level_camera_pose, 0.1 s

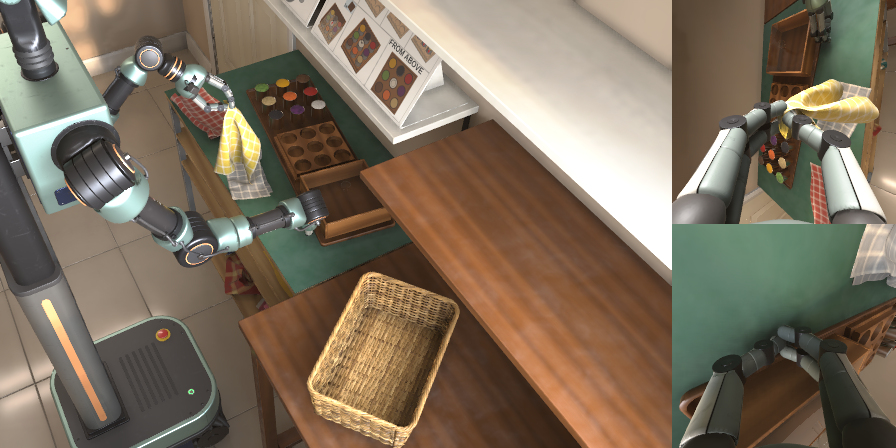R -51 1466 1279, -11 83 55, -31 -56 77, 0, tips 0 -7 144, 12 2 146, -12 2 144. L -249 1195 1435, 75 66 0, -61 70 -36, 0, tips 0 6 146, 12 -5 147, -12 -5 147. Base. Camera 1484, 2 76 65, 100 -3 0
R487866570489583555469444577000t500500500i500500500m500500500 L438799609575566500439570464000t500500500i500500500m500500500 B500500500

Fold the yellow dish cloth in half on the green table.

R484866568489583555468444577000t500501500m500503502 Lt500483492i500513494m500514494 B513500500
